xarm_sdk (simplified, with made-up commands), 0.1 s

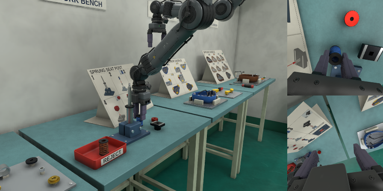R 571 -40 378, 0 0 -100, 0 -100 0, 94. L 366 246 47, 0 0 -100, -98 -20 0, 32. Base. Camera -397 822 376, 76 -60 -23, -62 -79 0
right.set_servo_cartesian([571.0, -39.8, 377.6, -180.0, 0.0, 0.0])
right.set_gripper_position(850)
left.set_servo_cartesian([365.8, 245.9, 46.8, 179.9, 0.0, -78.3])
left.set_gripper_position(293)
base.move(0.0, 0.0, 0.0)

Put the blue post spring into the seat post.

right.set_servo_cartesian([570.9, -39.8, 377.6, -180.0, 0.0, 0.0])
left.set_servo_cartesian([365.8, 245.9, 70.8, 179.9, 0.0, -78.3])
left.set_gripper_position(177)
